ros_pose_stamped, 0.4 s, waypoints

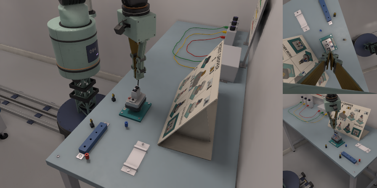R 633 -382 175, 4 5 -100, -85 52 -1, 3. Camera 928 -1038 629, -31 73 -61, 91 41 2
pose: {position: {x: 0.6333, y: -0.3816, z: 0.1750}, orientation: {x: -0.490, y: 0.871, z: 0.012, w: 0.027}}
gripper: {position: 0.0028}

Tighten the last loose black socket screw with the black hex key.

pose: {position: {x: 0.6320, y: -0.3810, z: 0.1740}, orientation: {x: -0.188, y: 0.982, z: 0.007, w: 0.028}}
gripper: {position: 0.0000}
